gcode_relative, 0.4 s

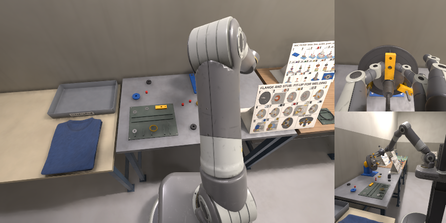R 811 -154 1177, 90 8 -43, 9 -100 2, 20, tips 0 -24 175, 30 95 176, 0 19 177, -30 94 176. Base. Head 0 54. Camera 14 157 1694, 59 0 -81, 0 -100 0

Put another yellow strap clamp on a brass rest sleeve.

G91 G1 X8.5 Y1.5 Z-3.5 A0.0 B0.0 C0.0 S4.6
